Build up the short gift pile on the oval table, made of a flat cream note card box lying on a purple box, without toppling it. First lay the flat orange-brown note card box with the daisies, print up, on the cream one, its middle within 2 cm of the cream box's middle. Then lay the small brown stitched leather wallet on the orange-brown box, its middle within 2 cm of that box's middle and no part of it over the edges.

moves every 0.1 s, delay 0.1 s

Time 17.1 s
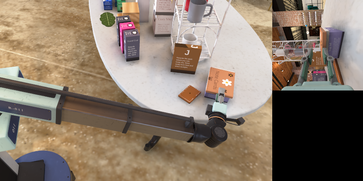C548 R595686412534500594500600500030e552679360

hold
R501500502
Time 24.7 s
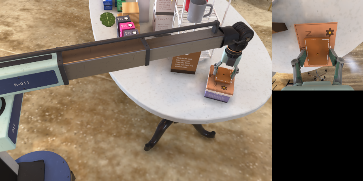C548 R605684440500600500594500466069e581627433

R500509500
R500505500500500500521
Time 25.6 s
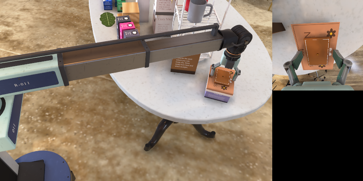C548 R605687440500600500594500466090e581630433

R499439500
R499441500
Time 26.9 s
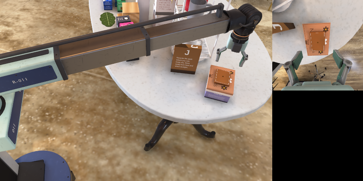C548 R605664440500600500594500466090e581610433

done
